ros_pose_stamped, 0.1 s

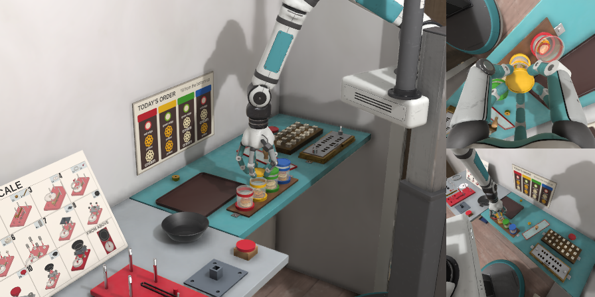R 302 414 106, 0 0 -100, 95 31 0, 48, tips 0 -34 146, 31 -10 146, 18 25 147, -19 25 146, -32 -10 146. Base. Camera -1205 1468 971, 78 -48 -40, -53 -85 -1
pose: {position: {x: 0.3021, y: 0.4145, z: 0.1060}, orientation: {x: 0.588, y: 0.809, z: 0.001, w: 0.000}}
gripper: {position: 0.0482}
thumb: {thumb_x: 0.0000, thumb_y: -0.0338, thumb_z: 0.1460}
index: {index_x: 0.0309, index_y: -0.0097, index_z: 0.1456}
middle: {middle_x: 0.0178, middle_y: 0.0251, middle_z: 0.1465}
ring: {ring_x: -0.0188, ring_y: 0.0254, ring_z: 0.1463}
little: {little_x: -0.0317, little_y: -0.0104, little_z: 0.1461}
base: {forward: 0.0000, left: 0.0000, turn_left: 0.000}

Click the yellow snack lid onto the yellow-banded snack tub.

pose: {position: {x: 0.3016, y: 0.4136, z: 0.1011}, orientation: {x: 0.588, y: 0.809, z: 0.001, w: 0.000}}
gripper: {position: 0.0333}
thumb: {thumb_x: 0.0000, thumb_y: -0.0239, thumb_z: 0.1421}
index: {index_x: 0.0183, index_y: -0.0052, index_z: 0.1400}
middle: {middle_x: 0.0084, middle_y: 0.0122, middle_z: 0.1397}
ring: {ring_x: -0.0098, ring_y: 0.0143, ring_z: 0.1411}
little: {little_x: -0.0172, little_y: -0.0058, little_z: 0.1405}
